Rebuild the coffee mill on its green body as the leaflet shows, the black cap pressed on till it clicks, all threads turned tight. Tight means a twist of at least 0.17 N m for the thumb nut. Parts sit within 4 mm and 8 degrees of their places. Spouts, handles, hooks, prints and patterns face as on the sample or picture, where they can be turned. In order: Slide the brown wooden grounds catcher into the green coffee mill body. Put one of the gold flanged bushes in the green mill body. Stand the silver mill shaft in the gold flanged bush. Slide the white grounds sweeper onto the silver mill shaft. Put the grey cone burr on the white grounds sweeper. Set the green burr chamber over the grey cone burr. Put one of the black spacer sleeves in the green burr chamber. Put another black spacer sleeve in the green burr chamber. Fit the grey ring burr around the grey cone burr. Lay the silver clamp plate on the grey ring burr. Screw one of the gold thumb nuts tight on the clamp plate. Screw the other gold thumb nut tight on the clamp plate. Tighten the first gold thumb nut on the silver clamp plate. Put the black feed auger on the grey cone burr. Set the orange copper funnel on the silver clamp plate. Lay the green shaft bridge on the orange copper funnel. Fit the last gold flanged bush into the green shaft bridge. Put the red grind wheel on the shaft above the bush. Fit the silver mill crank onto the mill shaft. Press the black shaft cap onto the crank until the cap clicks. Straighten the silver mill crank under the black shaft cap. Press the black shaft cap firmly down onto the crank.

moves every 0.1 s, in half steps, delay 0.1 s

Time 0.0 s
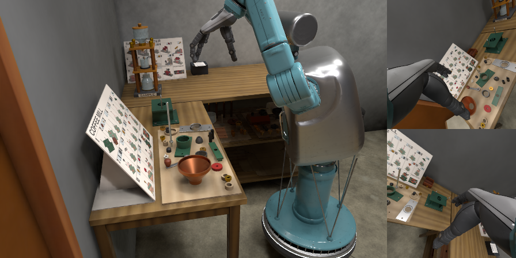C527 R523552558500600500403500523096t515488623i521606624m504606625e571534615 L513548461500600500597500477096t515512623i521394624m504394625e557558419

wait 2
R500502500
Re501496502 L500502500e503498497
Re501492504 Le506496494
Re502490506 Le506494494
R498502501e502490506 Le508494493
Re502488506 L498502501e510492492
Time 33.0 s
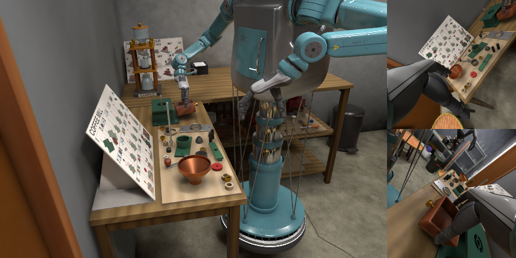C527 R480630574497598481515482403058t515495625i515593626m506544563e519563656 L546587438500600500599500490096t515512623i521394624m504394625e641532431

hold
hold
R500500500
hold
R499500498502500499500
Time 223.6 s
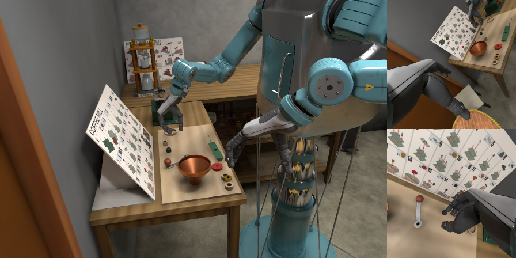C527 R475617479526596495405526515027t515526625i524568625m506568625e524579541 L532586374500600500594500467096t515512623i521394624m504394625e622532345

B503527550
B504530557
B503528555
B503523545
B502515529
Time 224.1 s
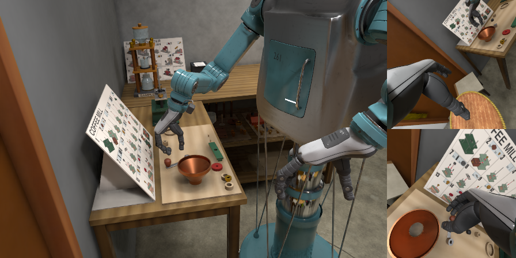C527 R478617442526596501404526497027t515526625i524568625m506568625e514579513 L554587349500600500599500485096t515512623i521394624m504394625e647532339

B501506511
hold
hold
hold
hold
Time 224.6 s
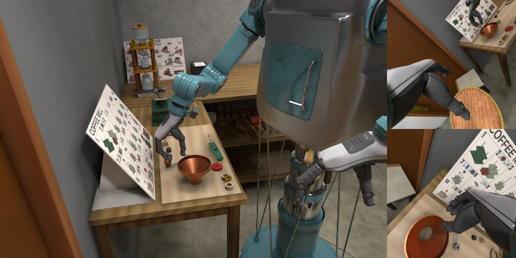C527 R479617436526596501404526493027t515526625i524568625m506568625e512579505 L558587346500600500599500489096t515512623i521394624m504394625e654532338

hold
hold
hold
hold
R500502500
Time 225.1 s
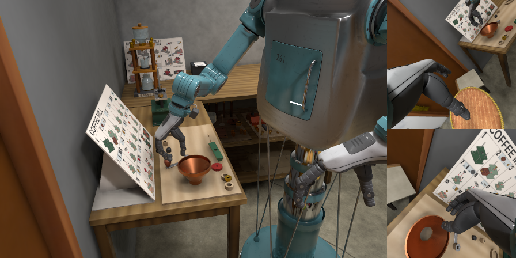C527 R479617436526596501404526493027t515526625i524568625m506568625e512579506 L558587346500600500599500489096t515512623i521394624m504394625e654532338

R500506500
R502522499502500499500
R502534499
R501526502
hold
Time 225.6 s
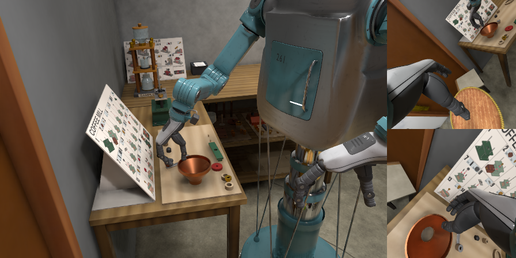C527 R479622436527596502404527494027t515526625i524568625m506568625e513580505 L558587346500600500599500489096t515512623i521394624m504394625e654532338

R500500500
hold
hold
R500514500t500507499i500496500m500496500
R501526502
R501530502i500496500
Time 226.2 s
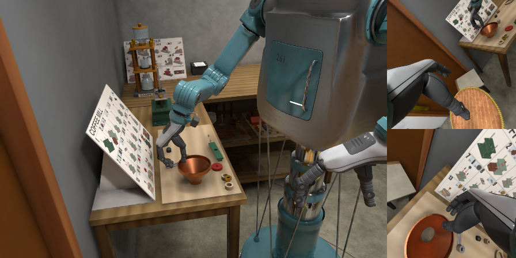C527 R479624436527596502404527494023t515528624i524566625m506566625e514580506 L558587346500600500599500489096t515512623i521394624m504394625e654532338

R500524500t500504500i500496500m500496500
R500516500i500496500m500496500
Rt500503500i500496500m500496500
R500500500t500503500i500495500m500496500
Rt500504500i500496500m500496500
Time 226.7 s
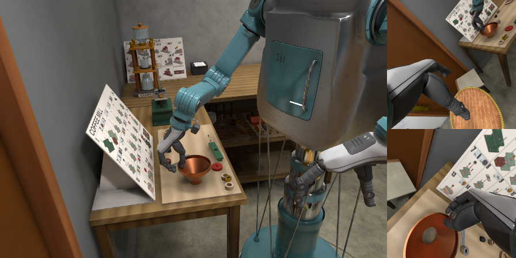C527 R479629436527596502404527494011t515534624i524560625m506560625e515581506 L558587346500600500599500489096t515512623i521394624m504394625e654532338

Ri500495500m500496500
Rt500504500i500495500m500496500
Rt500504500i500495500m500496500
Rt500504500i500495500m500496500
Rt499500500i500499500m500498500
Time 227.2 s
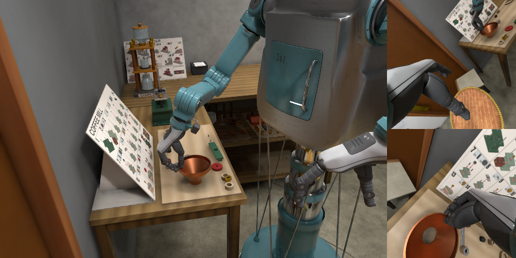C527 R479628436527596502404527494001t515538625i524554626m506554625e515581506 L558587346500600500599500489096t515512623i521394624m504394625e654532338

Rt501511496i499495498m500496498
Rt502522490i497490495m499492495
Rt504530486i496487494m499488493
Rt503527486
Rt504527487i497486494
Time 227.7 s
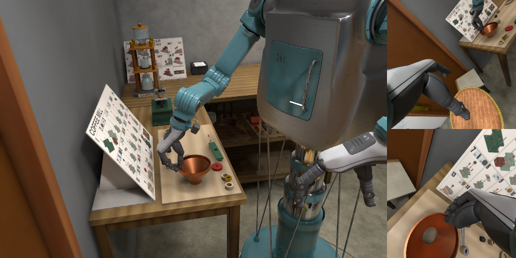C527 R479629436526596502404527494000t515541624i523552625m508552624e515582506 L558587346500600500599500489096t515512623i521394624m504394625e654532338

hold
R495490508500502500500
R487472524500504500500
R478456546499506498500
R468450569499508498500
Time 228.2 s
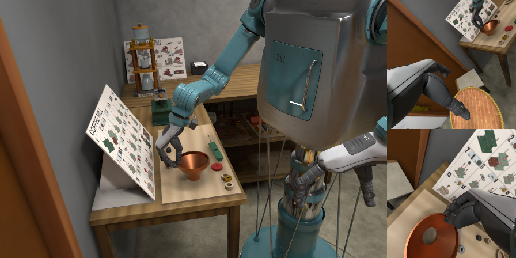C527 R478625439526596501404526495000t516540624i525551625m509552624e515581508 L558587345500600500599500489096t515512623i521394624m504394625e654532338

R460450585500508500500
R457452588500510500500e482474568
R457454588500510500500
R456456590500510500500
R458458590499510498500
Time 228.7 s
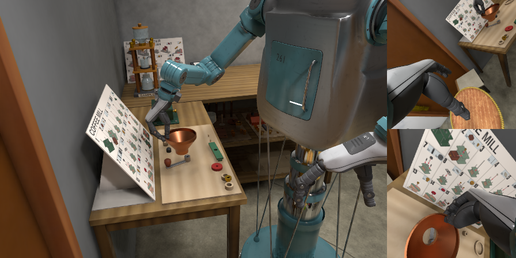C527 R467612461526597498403526503000t516540624i525551625m509552624e511576524 L558587346500600500599500489096t515512623i521394624m504394625e654532338

R458456590499510498500
R458454590500510500500
R458454590500510500500
R461456591502510499500t504528486m496488493
R463456592502510499500
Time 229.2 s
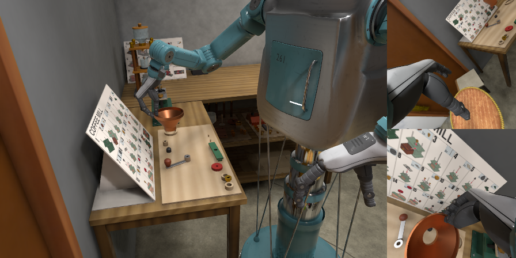C527 R456600485526596495404526512000t516540624i525551625m509552624e510568540 L558587346500600500599500489096t515512623i521394624m504394625e654532338

R466456593500510500500
R470456594500510500500t505528486m501490495
R473456597500510500500e511454553
R476454598500510500500
R480454597500510500500
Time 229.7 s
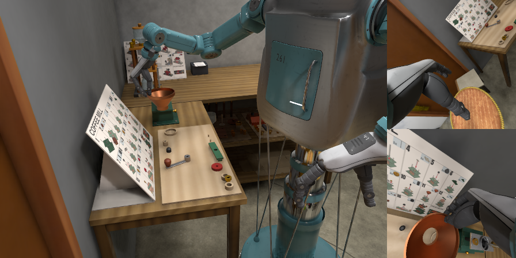C527 R448589511525597493406526521000t516541624i525551625m505552624e512557553 L558587346500600500599500489096t515512623i521394624m504394625e654532338

R484456597502512499500
R484456597500512500500
R487454598500510500500
R489454600500510500500
R491456599500510500500
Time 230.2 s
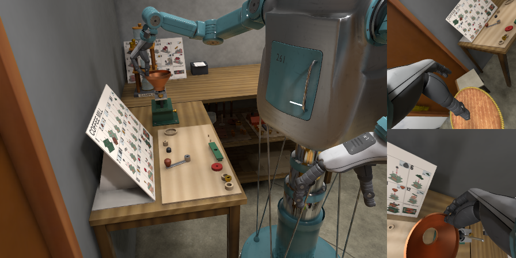C527 R444577537524597490408526530000t516541624i525551625m506552624e517545565 L558587346500600500599500489096t515512623i521394624m504394625e654532338

R491456597500510500500
R489456598502510499500
R489456600502510499500
R489456600500510500500
R492460590500508500500
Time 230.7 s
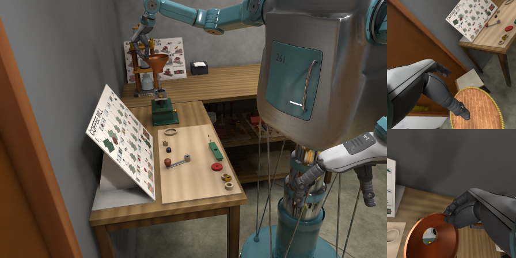C527 R441565563523597488411526538000t516541624i525551625m506552624e520536570 L558587346500600500599500489096t515512623i521394624m504394625e654532338

R492470573503508501500
R494482549
R497492522500502500500i495486493
hold
hold
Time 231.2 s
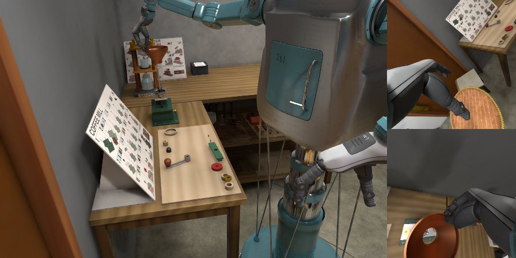C527 R439560577522597486413526542000t516541624i525551625m506552624e519529571 L558587346500600500599500489096t515512623i521394624m504394625e654532338

hold
hold
R499522496504500499500
R496546495506500498500
R497572497
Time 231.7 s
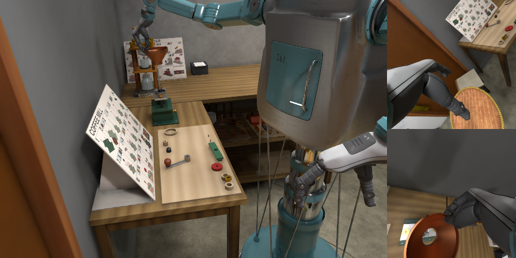C527 R439563576522597488413525543000t516541624i524551625m506552624e519530571 L558587346500600500599500489096t515512623i521394624m504394625e654532338

R500588500
R502596499
R502590499
R502574499
R500554500
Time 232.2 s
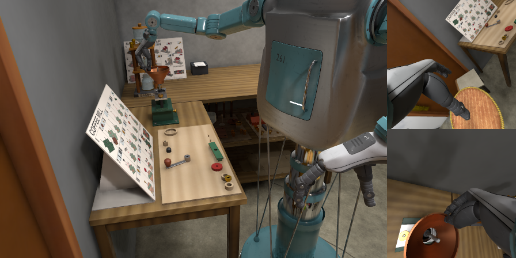C527 R439586576523597489413525543000t516541624i524551625m506552624e521541569 L558587346500600500599500489096t515512623i521394624m504394625e654532338

R500528500
hold
hold
hold
hold
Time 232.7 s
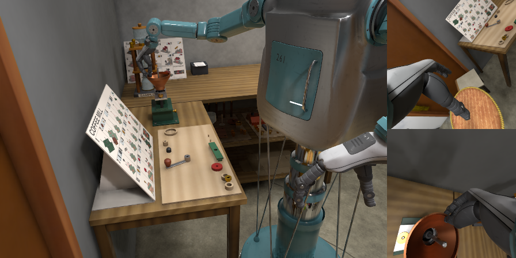C527 R439591576523597489413525543000t516541624i524551625m506552624e522544568 L558587346500600500599500489096t515512623i521394624m504394625e654532338

R500516500
R498528501
R500524500
hold
hold
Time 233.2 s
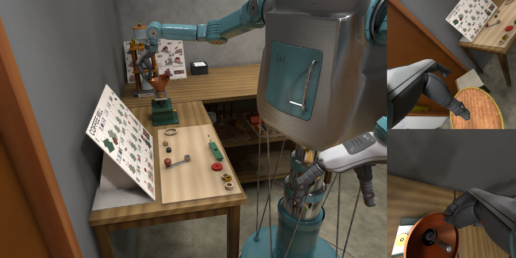C527 R439595576522597489413525543000t516541624i524552625m506552624e522546568 L558587346500600500599500489096t515512623i521394624m504394625e654532338

R502500499
Rt504527487i495485493
hold
R501500502
hold
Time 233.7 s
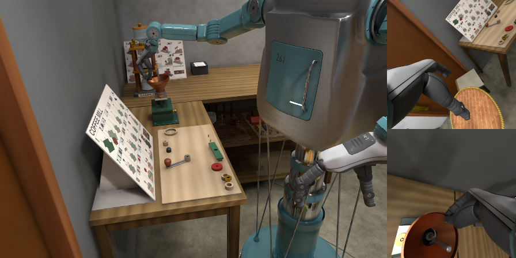C527 R439595576523597489413525543000t515541624i520553625m506551624e522546568 L558587346500600500599500489096t515512623i521394624m504394625e654532338

Rm500492496
R500500500
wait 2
R505504502493500505500t503527487m499493497
R509508507489500510500
R512510509488500513500
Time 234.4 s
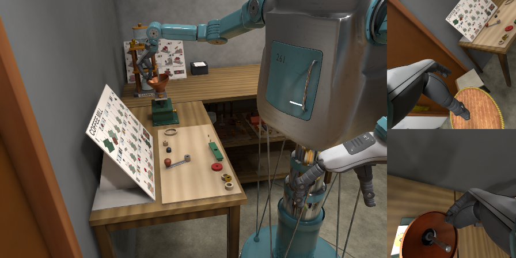C527 R439595577521597487413524542000t515541624i519553625m506551624e523546568 L558587346500600500599500489096t515512623i521394624m504394625e654532338

R512510509489500510500e529512509
R510510505493500505500i500482492e519506506
Re510502503
R502502499498500501500
Rt501527487i492486494m499492496
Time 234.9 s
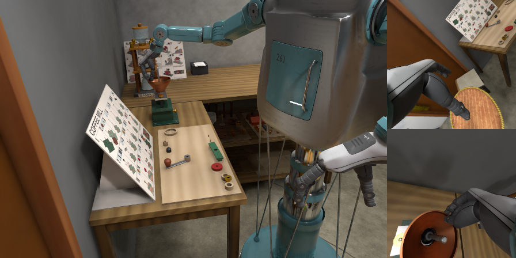C527 R440597578513597480411520541000t516541624i528552625m506552624e528548570 L558587346500600500599500489096t515512623i521394624m504394625e654532338

hold
Rt500514495i496493497m500495498
R502500499t502499500i505497499m501500500
Rt502498500i506498499m501501500
Rt501498500i502500499m500502500
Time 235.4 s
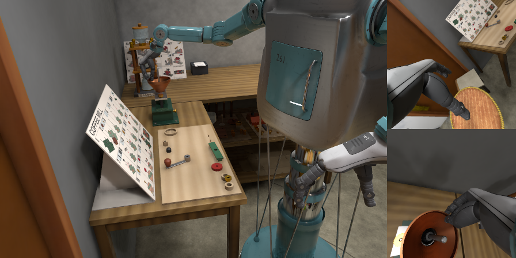C527 R440597578513597480411520541000t516540624i526554626m506552624e528548570 L558587346500600500599500489096t515512623i521394624m504394625e654532338

Rt500499500i501501499m500503500
Rt499498500i501502499m500503500
Rt499491500i500512500m500509500
Ri497513500m500509501
R499496503t499494500i496509500
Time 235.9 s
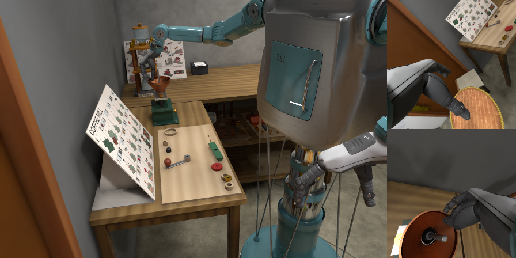C527 R440597578513597480411521541006t516536624i529557625m506557624e528548570 L558587346500600500599500489096t515512623i521394624m504394625e654532338

R499490503i496502500
R497482503
R495474504
R496462501i499499500
R500450494
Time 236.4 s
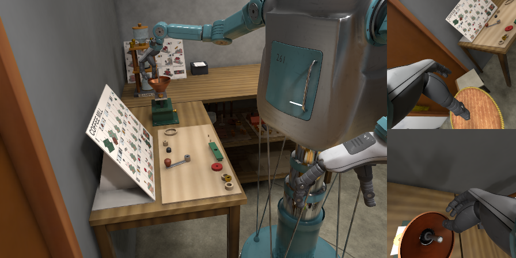C527 R440593579513597480411521541020t515530624i525565625m506564625e527547570 L558587346500600500599500489096t515512623i521394624m504394625e654532338

R505450468501496502500
R513462431501488502500
R515478429499488503500
R507492461
hold
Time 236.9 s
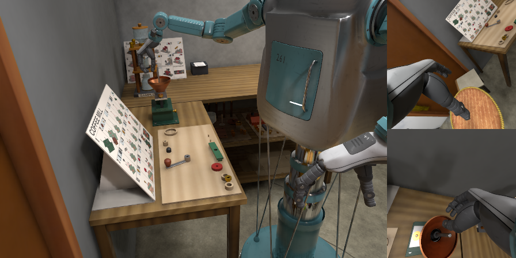C527 R442583568513597481408519535019t515530624i524564625m506564625e529546572 L558587345500600500599500489096t515512623i521394624m504394625e654532338

hold
R500500500
hold
Rt500495501i500506502m500497498
Rt500483502i498520503m499486486
Rt500470501i495532501m499481468
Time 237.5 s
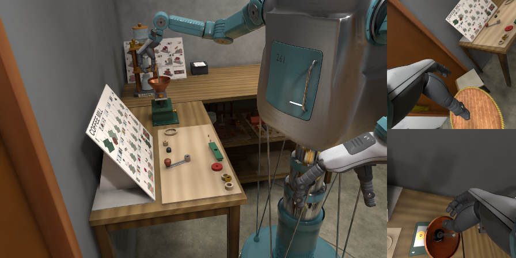C527 R442583566513597480408519535020t515529624i524565625m506563625e529546572 L558587346500600500599500489096t515512623i521394624m504394625e654532338

Rt500466499i495533498m500484458
Rt500473497i494523496m501493467
Ri495511497m501498483
Rm501499494
Rm500501495
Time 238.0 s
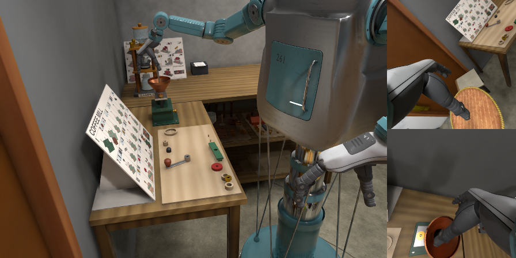C527 R442583566513597480408519535069t515490624i517605624m506543579e529546572 L558587346500600500599500489096t515512623i521394624m504394625e654532338

R501500497t500502501i499498501
R509498478500496500500t500508501i500492501
R517498453501492502500t500511501i500489501
R527508428499488503500t500513501i500489501
R536522410497484503500i500493499
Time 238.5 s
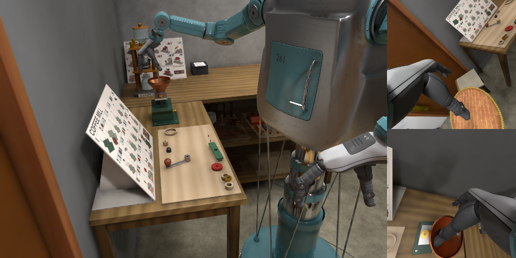C527 R444582562513597481407518532062t515494624i515597626m506544574e531548571 L558587346500600500599500489096t515512623i521394624m504394625e654532338

R539532403497482503500t500505499i500492499e528532494
R537534402498482505500t500502498i500490499
R537536402498484505500t500507499i500490500
R537536403497484503500t500510500i500495500
R537536403497482503500t500501500i500497500
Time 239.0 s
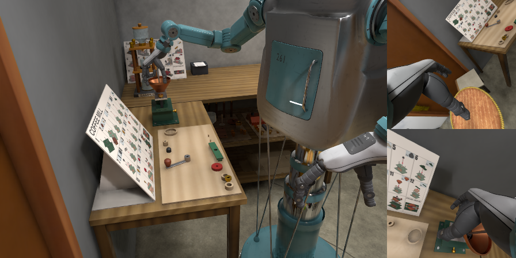C527 R453590537511598481403515518042t515506625i515582625m506544574e537557569 L558587346500600500599500489096t515512623i521394624m504394625e654532338

R537536403497482503500t500505500i500492500m500500498
R540536405497484503500t500502500i500499500m500499500
R542536406498484505500
R545536407498482505500t500503500m500500501
R549536408497482503500
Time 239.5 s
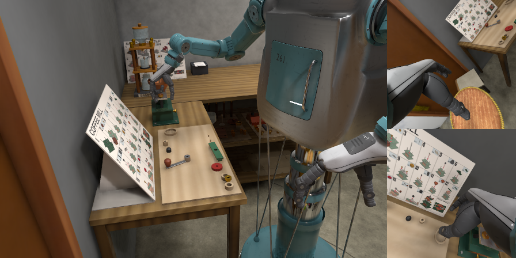C527 R464600511511598481401511502033t515513625i515578625m506543574e539564565 L558587346500600500599500489096t515512623i521394624m504394625e654532338

R553536411497484503500
R556536414497484503500
R558536415497482503500
R561536416497482503500
R564536417497484503500
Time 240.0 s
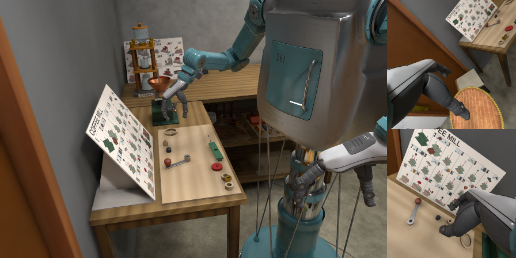C527 R478609488510598481401508486032t515515625i515579625m506544574e542574557 L558587346500600500599500489096t515512623i521394624m504394625e654532338

R565536421494484502500
R568536422494484502500
R568536422497482503500e525530463
R567536420497482503500
R566536423497484503500
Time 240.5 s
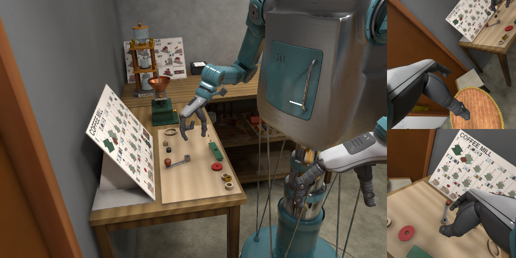C527 R495619466510597480404504471031t515515625i515579625m506544574e549584546 L558587346500600500599500489096t515512623i521394624m504394625e654532338

R568536422496484501500
R566536425496484501500
R555532435497486503500
R542526451497490503500
R524516472498494501500
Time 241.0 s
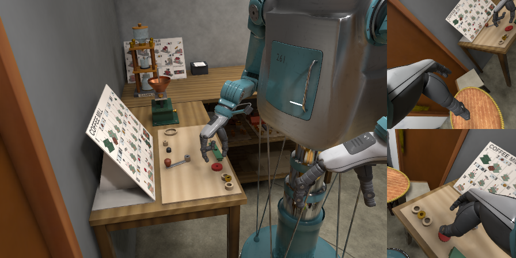C527 R512628446511597479409501458031t515515625i515579625m506544574e557590534 L558587346500600500599500489096t515512623i521394624m504394625e654532338

hold
hold
hold
hold
B500499499
B499494489
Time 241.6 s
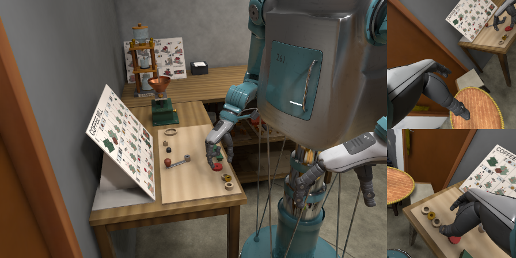C527 R515630443511597478411500455031t515515625i515579625m506544574e559591532 L558587346500600500599500489096t515512623i521394624m504394625e654532338

B497486473
B495478456
B494473446
B494471443
B495474449
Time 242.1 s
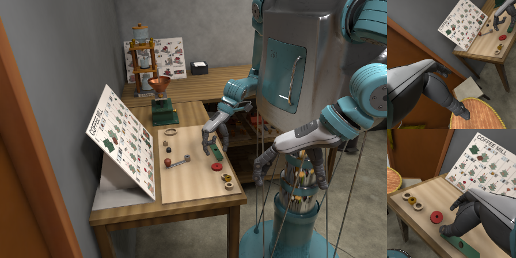C527 R512630465508597477405500469031t515515625i515579625m506544574e566591545 L541587362500600500597500475096t515512623i521394624m504394625e637532341

B496481462
B498491480
hold
hold
hold
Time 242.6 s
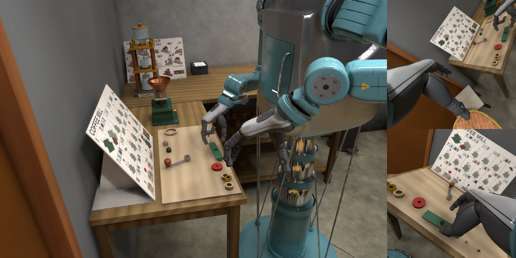C527 R512630479505597476402500478031t515515625i515579625m506544574e576591556 L530587375500600500594500465096t515512623i521394624m504394625e621532345

hold
hold
hold
hold
R503502501
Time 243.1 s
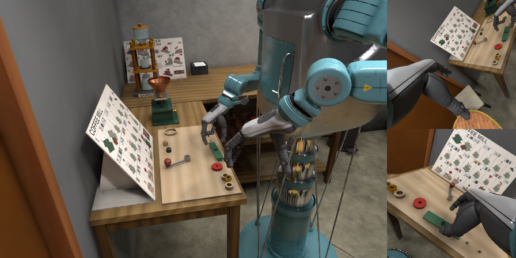C527 R512630479506597476402500478031t515515625i515579625m506544574e575591556 L531587374500600500594500465096t515512623i521394624m504394625e621532345

R503506501
R503520501
R504532501
R503526501
hold
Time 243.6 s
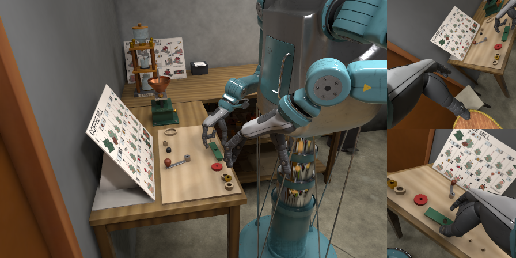C527 R513635479506597476402500478031t515515625i515579625m506544574e576591556 L531587375500600500594500465096t515512623i521394624m504394625e621532345

R500502500
hold
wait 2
R498518501t500503500i500497500
R498532501501498502500t500505500i500495500
R501526502
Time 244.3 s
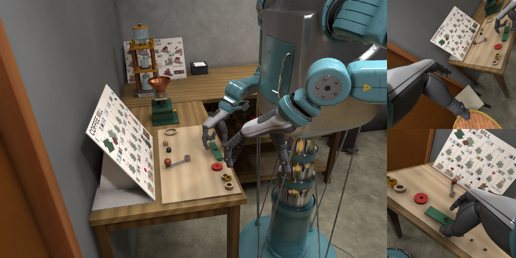C527 R512637479505597476402500478031t515515625i515579625m506544574e577591556 L531587375500600500594500465096t515512623i521394624m504394625e621532345

R500510500500500500500t500505500i500495500
R500500500t500504500i500495500
Rt500504500i500495500
Rt500505500i500495500
Rt500505500i500495500
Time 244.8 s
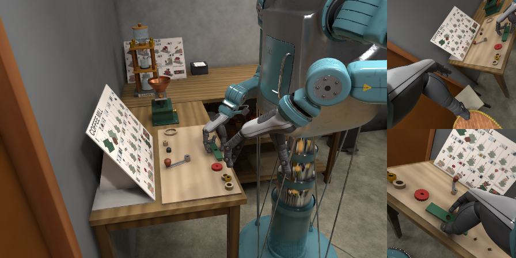C527 R512640479505597477403500477021t515522625i515571625m506544574e577591556 L531587375500600500594500465096t515512623i521394624m504394625e621532345

Rt500505500i500495500
Rt500505500i500495500
Rt500505500i500495500
Rt500502499i500499499
Rt500506498i500494498m500500499
